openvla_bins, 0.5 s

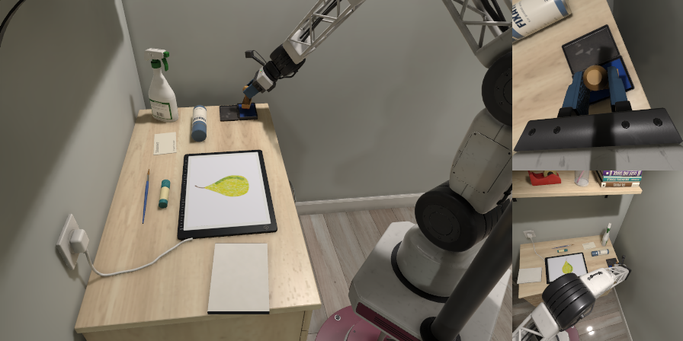R -25 -300 1332, -71 48 52, 13 -63 76, 28. Camera 712, 0 -77 -64

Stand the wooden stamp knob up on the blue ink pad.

129 140 138 128 128 128 0
